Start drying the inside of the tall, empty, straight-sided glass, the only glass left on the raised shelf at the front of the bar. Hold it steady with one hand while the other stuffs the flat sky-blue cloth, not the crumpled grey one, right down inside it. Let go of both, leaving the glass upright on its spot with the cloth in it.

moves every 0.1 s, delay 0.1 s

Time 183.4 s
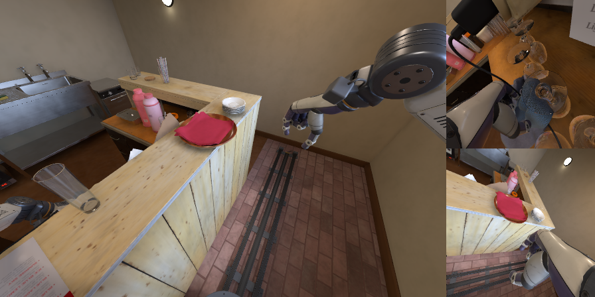C542 R550563328501600500456500590032t515514624i515579625m506543574r490540566l479539560e628555278 L337678321494599487452486414024t515480624i515426625m506456574r490460566l479461560e367581257 E502542

Lt500496500i500504500
Lt500496500i500504500
Lt500496500i500504500
Lt500496500i500504500
Lt500496500i500504500
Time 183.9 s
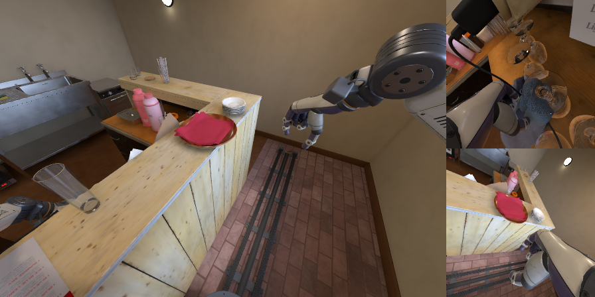C542 R550563328501600500456500590032t515514624i515579625m506543574r490540566l479539560e628555278 L337678321494599487452486414016t515474624i516431625m506456574r490460566l479461560e367581257 E502542

Lt500496500i500504500
Lt500496500i500505500
Lt500496500i500505500
Lt500496500i500505500
Lt500496500i500505500
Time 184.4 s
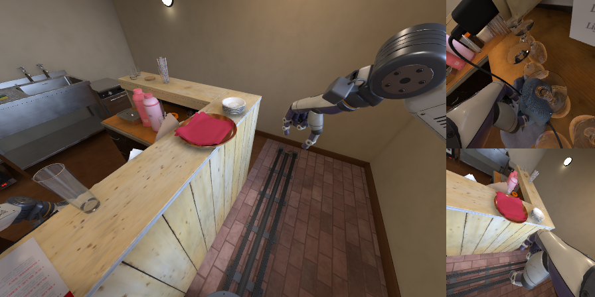C542 R550563328501600500456500590032t515514624i515579625m506543574r490540566l479539560e628555278 L337678321494599487452486414007t515469624i516437626m506456574r490460566l479461560e367581257 E502542

Lt499495500i500506500
Lt500495500i501506500
Lt500494500i501507500
Lt500493499i501508499
Lt500492499i501509498
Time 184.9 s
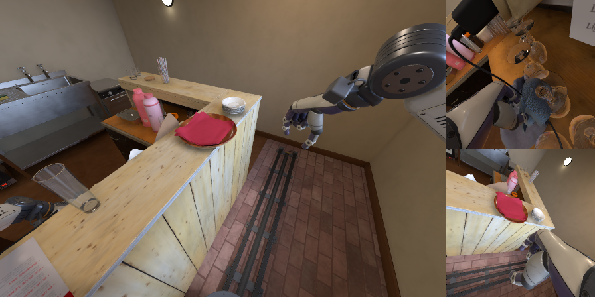C542 R550563328501600500456500590032t515514624i515579625m506543574r490540566l479539560e628555278 L337678321494599487452486414001t515465625i516442627m506456574r490460566l479461560e367581257 E502542

Lt501493498
Lt502481493i503519493m500500498r500500498l500500498
Lt504470487i506530486m500500497r500500497
Lt504463483i507536481m500500497l501500497
Lm500500497r500500497l501499497
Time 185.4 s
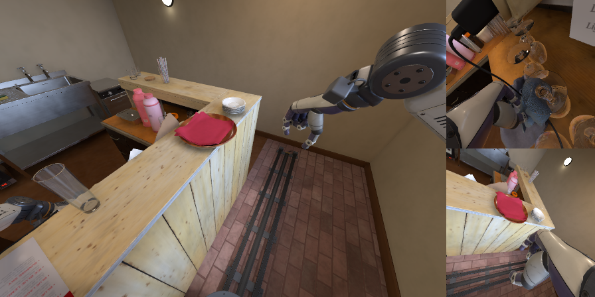C542 R550563328501600500456500590032t515514624i515579625m506543574r490540566l479539560e628555278 L337678321494599487452486414000t515464625i516445626m506456573r490460565l479461559e367581257 E502542

Lm500500497r500500497
Lm500500497r500500497l501500498
Lm500500497r500500497l500500498
Lm500500497l500500498
Lm500500497r500499497l500500498
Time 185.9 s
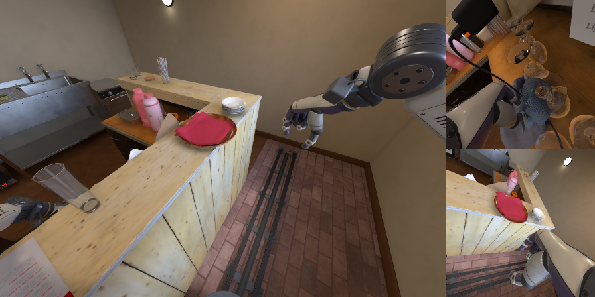C542 R550563328501600500456500590032t515514624i515579625m506543574r490540566l479539560e628555278 L337678321494599487452486414000t515463625i516445626m506456568r490460561l479460555e367581257 E502542

Lm500500497l500499498
Lm500500497r500499498l500499498
Lm500499498
Lm500499498r500499499l500499499
Ll500499499
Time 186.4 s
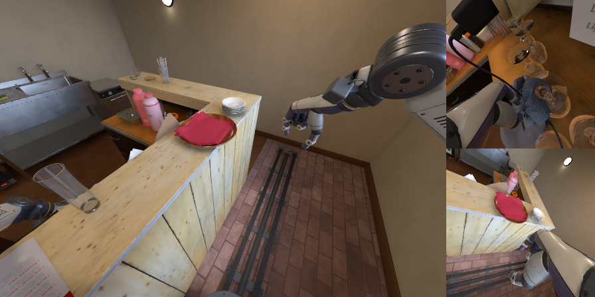C542 R550563328501600500456500590032t515514624i515579625m506543574r490540566l479539560e628555278 L337678321494599487452486414000t515463625i516445626m506456564r490459557l478459552e367581257 E502542

Lr499499499
Lr499499499
Lr499499499
hold
hold
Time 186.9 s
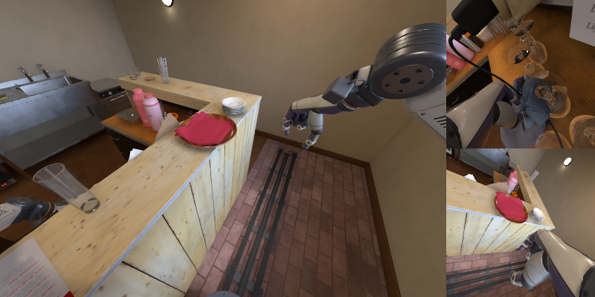C542 R550563328501600500456500590032t515514624i515579625m506543574r490540566l479539560e628555278 L337678321494599487452486414000t514463625i516445626m506455562r490458556l478458551e367581257 E502542

Lr500499500
hold
hold
hold
hold
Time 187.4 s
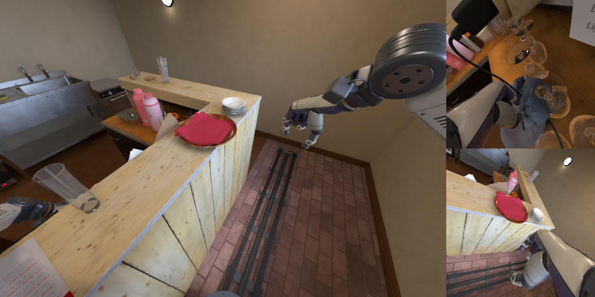C542 R550563328501600500456500590032t515514624i515579625m506543574r490540566l479539560e628555278 L337678321494599487452486414000t514463625i516445626m506455562r490457556l478458551e367581257 E502542

hold
hold
hold
hold
hold
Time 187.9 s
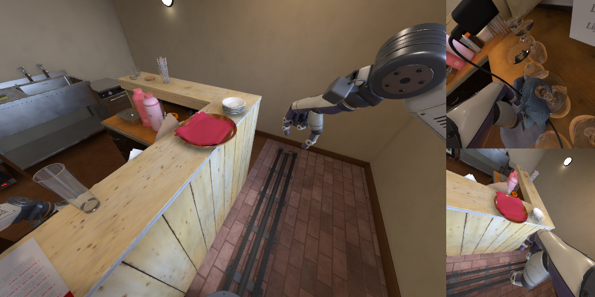C542 R550563328501600500456500590032t515514624i515579625m506543574r490540566l479539560e628555278 L337678321494599487452486414000t514463625i516445626m506455562r490457556l478458551e367581257 E502542

hold
hold
hold
hold
hold
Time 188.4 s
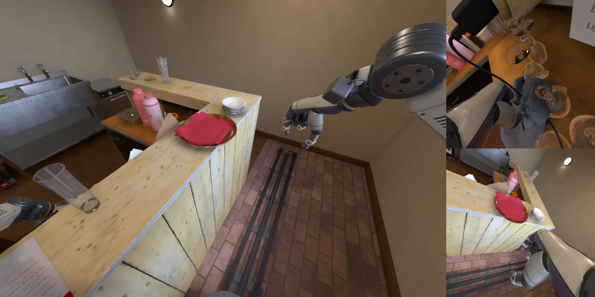C542 R550563328501600500456500590032t515514624i515579625m506543574r490540566l479539560e628555278 L337678321494599487452486414000t514463625i516445626m506455562r490457556l478458551e367581257 E502542

hold
hold
hold
hold
hold
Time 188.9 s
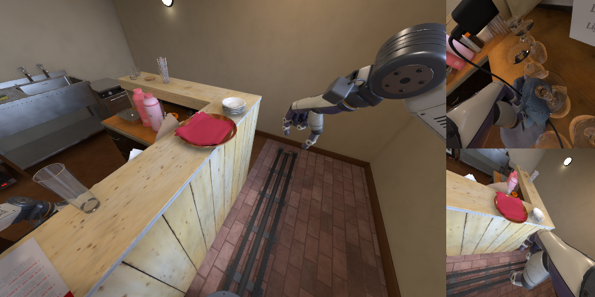C542 R550563328501600500456500590032t515514624i515579625m506543574r490540566l479539560e628555278 L337678321494599487452486414000t514463625i516445626m506455562r490457556l478458551e367581257 E502542

hold
hold
hold
L498497501
L496494502
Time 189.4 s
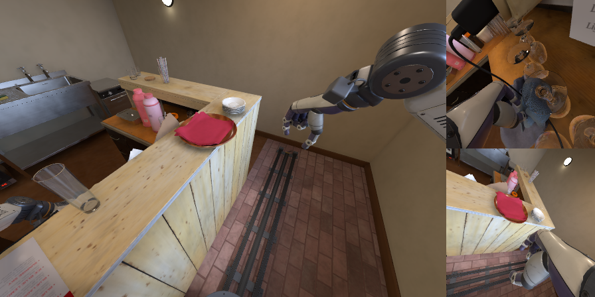C542 R550563328501600500456500590032t515514624i515579625m506543574r490540566l479539560e628555278 L337678321494599487452486414000t514463625i516445626m506455562r490457556l478458551e367581257 E502542

L494491504
L494491504500500499500
L495491504
L495491504
L495489504
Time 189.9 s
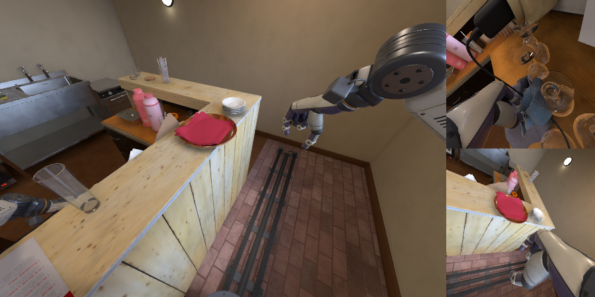C542 R550563328501600500456500590032t515514624i515579625m506543574r490540566l479539560e628555278 L334674322495599487452486414000t514463625i516445626m506455562r490457556l478458551e367581258 E502542

L495488504
L495488503
L495487503
L495486503
L495486503
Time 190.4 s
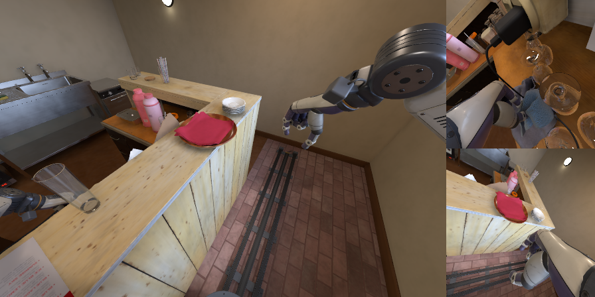C542 R550563328501600500456500590032t515514624i515579625m506543574r490540566l479539560e628555278 L332668324495599487452486414000t514463625i516445626m506455562r490457556l478458551e367579259 E502542

L496487503
L496487503
L496487503
L496487503
L497491502
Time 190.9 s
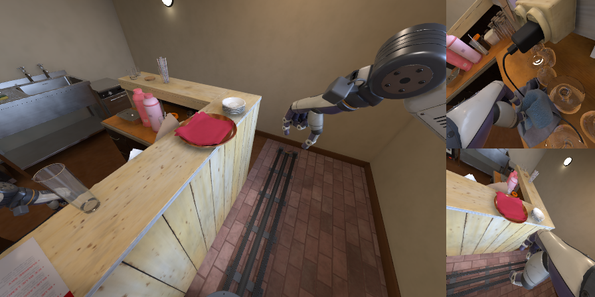C542 R550563328501600500456500590032t515514624i515579625m506543574r490540566l479539560e628555278 L330662326495599487452486414000t514463625i516445626m506455562r490457556l478458551e366576259 E502542

hold
hold
hold
hold
hold
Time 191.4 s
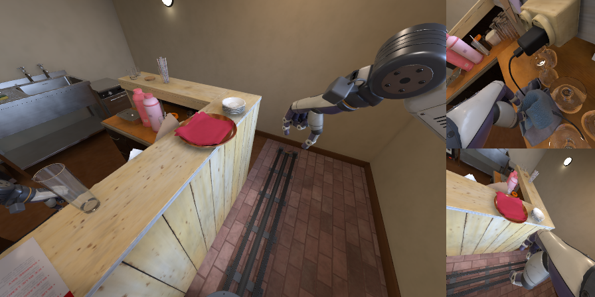C542 R550563328501600500456500590032t515514624i515579625m506543574r490540566l479539560e628555278 L329660326495599487452486414000t514463625i516445626m506455562r490457556l478458551e366575259 E502542

hold
hold
hold
hold
hold
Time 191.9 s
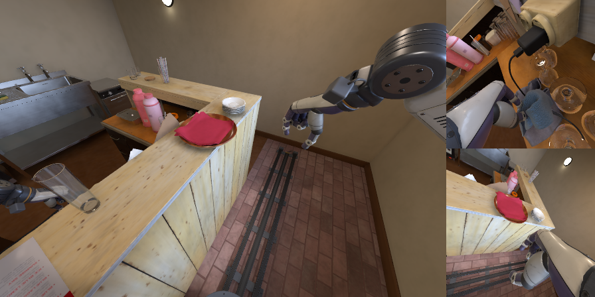C542 R550563328501600500456500590032t515514624i515579625m506543574r490540566l479539560e628555278 L329660326495599487452486414000t514463625i516445626m506455562r490457556l478458551e366575259 E502542

hold
hold
hold
hold
hold
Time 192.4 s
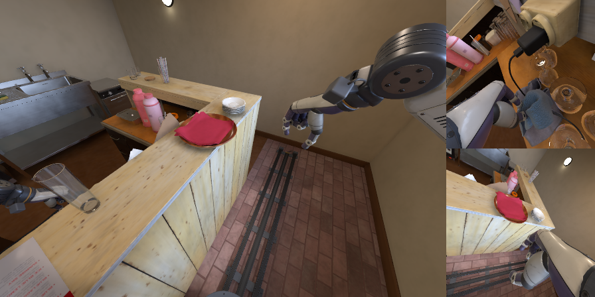C542 R550563328501600500456500590032t515514624i515579625m506543574r490540566l479539560e628555278 L329660326495599487452486414000t514463625i516445626m506455562r490457556l478458551e366575259 E502542

hold
hold
hold
hold
hold
